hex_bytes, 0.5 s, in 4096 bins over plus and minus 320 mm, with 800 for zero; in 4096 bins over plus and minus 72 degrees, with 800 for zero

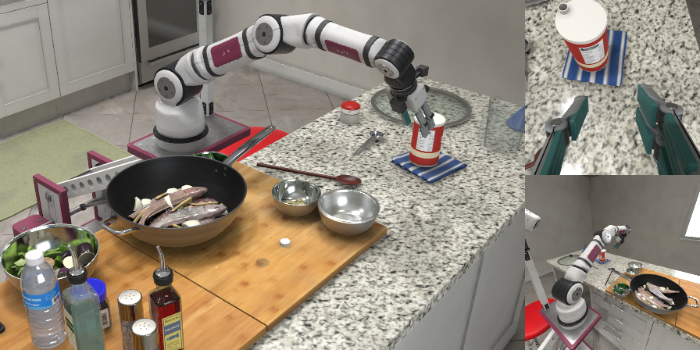R 405 752 1561, 39 84 39, 71 0 -71, 51. Camera 955, 1 50 86, 100 -2 0

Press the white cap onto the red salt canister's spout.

50E87F67174172B961A17
